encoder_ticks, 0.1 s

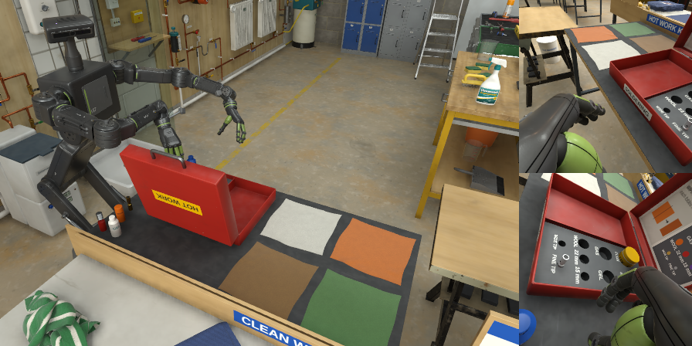R joints 83 15 -93 101 51 -107 122, 482 -39 134, 0 1 -100, 78 -62 0, 32, tips 15 23 125, 24 70 125, 6 71 125, -10 41 66, -21 39 60. L joints 75 39 -79 55 120 -51 -5, 642 189 149, -19 -58 -79, -96 29 2, 96, tips 15 12 123, 21 -106 124, 4 -106 125, -13 -107 122, -28 -104 102. Torso joints 431. Base. Camera 1242 -1271 996, -24 79 -56, 95 30 1
2993,2213,991,3195,2632,831,3431,32,15,23,125,24,70,125,6,71,125,-10,41,66,-21,39,60,2906,2488,1152,2671,3414,1471,1994,96,15,12,123,21,-106,124,4,-106,125,-13,-107,122,-28,-104,102,431,0,0,2048

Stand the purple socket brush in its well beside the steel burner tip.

3052,2160,935,3209,2706,845,3506,32,15,23,125,23,70,126,6,70,125,-10,41,66,-21,39,60,2912,2490,1150,2676,3413,1469,2001,96,15,12,123,21,-106,124,4,-106,125,-13,-107,122,-28,-104,102,426,0,0,2048
